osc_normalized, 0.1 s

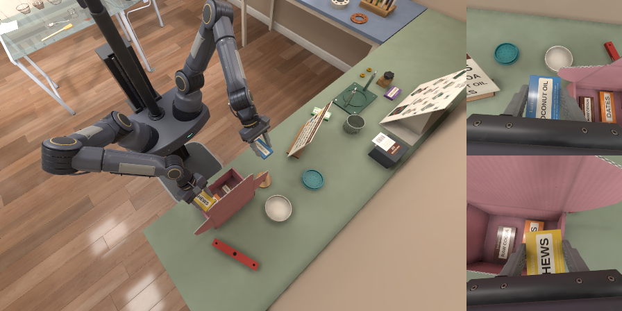R 537 -101 150, 45 8 -89, 18 -98 0, 57. L 562 202 253, 59 -1 -81, -1 -100 0, 51. Base. Camera 835 -146 1028, -38 27 -88, 66 75 -5

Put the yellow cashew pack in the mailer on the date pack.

[0.055, 0.070, -0.045, 0.004, -0.003, -0.084, 0.07, 0.000, 0.000, 0.000, 0.000, 0.000, 0.000, 0.18, 0.000, 0.000, 0.000]
